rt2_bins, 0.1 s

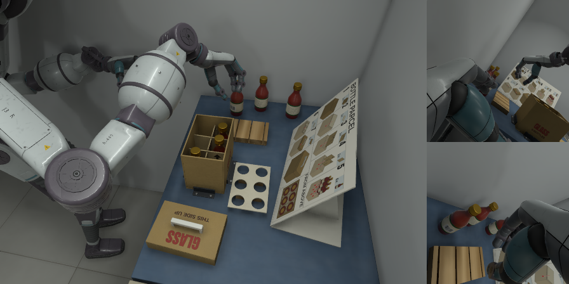R 718 -168 197, 28 -27 -92, 85 52 10, 30, tips 22 33 153, 30 83 155, 6 83 154. L 407 46 145, 29 -91 -28, -94 -23 -24, 119, tips 21 13 152, 30 -130 154, 6 -130 154. Camera 528 -943 776, 11 69 -72, 98 -20 -3

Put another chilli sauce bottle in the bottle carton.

0 133 138 128 126 129 142 191 128 128 128 128 128 128 128 128 128 128 128 128 128 128 128 0 128 128 128 128 128 128 128 128 128
